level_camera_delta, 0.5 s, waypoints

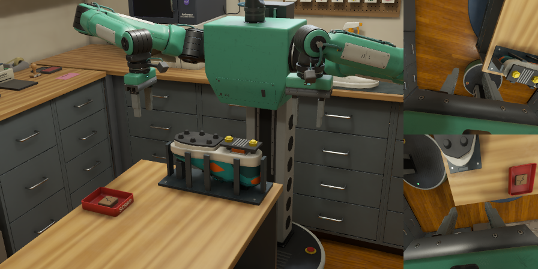R -198 473 1394, 0 100 -1, -41 -1 -91, 58. L 258 445 1170, -1 100 0, -93 -1 38, 50. Base. Camera 1547, -1 37 93, 100 4 0

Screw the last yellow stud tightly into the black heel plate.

R500500500 L505500497499500499500 B500500500
